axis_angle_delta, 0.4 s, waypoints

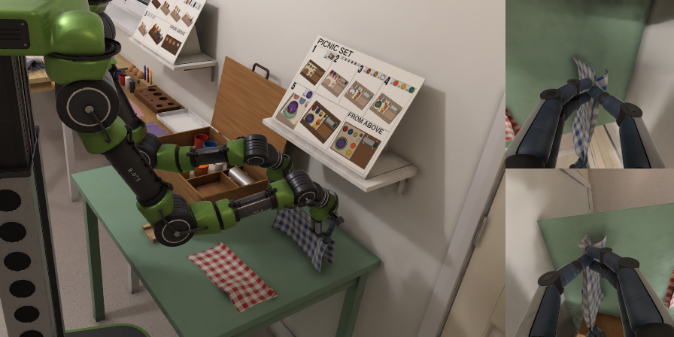R 723 -141 144, 26 8 -96, -91 -30 -28, 0, tips 0 -6 145, 12 5 147, -12 5 147. L 662 77 144, 26 8 -96, 93 26 28, 0, tips 0 7 146, 12 -5 147, -12 -4 147. Base. Camera 122 -1214 1027, 27 83 -49, 96 -26 9

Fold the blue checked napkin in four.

right position: 0.0 0.0 0.6; rotation: 0.45 -0.89 -0.05 0.7; thumb: 0.0 1.6 -0.8; index: 0.0 -1.3 -0.7; middle: 0.0 -1.3 -0.6
left position: -0.1 0.0 0.6; rotation: 0.64 -0.76 0.03 0.8; gripper: 0.0; thumb: 0.0 -1.6 -0.8; index: 0.0 1.3 -0.6; middle: 0.0 1.4 -0.7
base: 0.0 0.0 0.0
